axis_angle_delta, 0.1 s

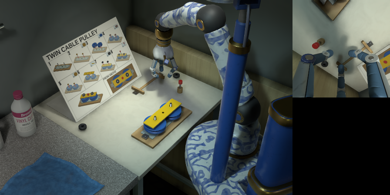R 503 124 94, 0 0 -100, 70 71 0, 45, tips 0 -32 146, 26 15 146, -26 15 146. Base. Camera -831 706 1130, 73 -28 -63, -35 -94 0

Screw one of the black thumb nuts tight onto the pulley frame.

position: 3.0 -4.0 -1.5; rotation: -0.06 -0.18 0.98 3.0; gripper: 4.8; thumb: 0.0 0.0 0.0; index: 0.2 0.1 0.0; middle: -0.2 0.1 0.1
